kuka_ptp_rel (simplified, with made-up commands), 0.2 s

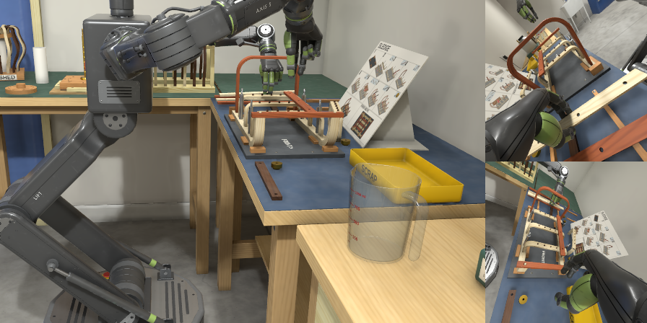R joints 123 71 -98 95 123 -81 -32, 435 -312 1082, 0 0 -100, 49 87 0, 36, tips 15 21 124, 24 73 125, 6 73 125, -10 40 66, -21 39 60. L joints 83 58 -78 72 123 -84 -76, 502 308 910, 0 -6 -100, -1 100 -6, 21, tips 15 -29 124, 24 -66 125, 6 -65 125, -10 -40 59, -21 -39 54. Torso joints 342. Base. Camera 120 -1477 1264, 16 93 -33, 99 -16 4

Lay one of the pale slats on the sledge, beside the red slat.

R: PTP_REL {A1 -0.09, A2 0.05, A3 -0.04, A4 0.10, A5 -0.04, A6 0.12, A7 -0.02}
R: GRIP(36.4)
L: PTP_REL {A1 5.31, A2 0.65, A3 -0.34, A4 3.47, A5 1.53, A6 0.52, A7 7.93}
L: GRIP(6.2)
L: SET_ring({ring_x 0.1, ring_y -0.4, ring_z -1.4})
L: SET_little({little_x -0.3, little_y -1.0, little_z -1.4})
SET_torso({t1 0.9})
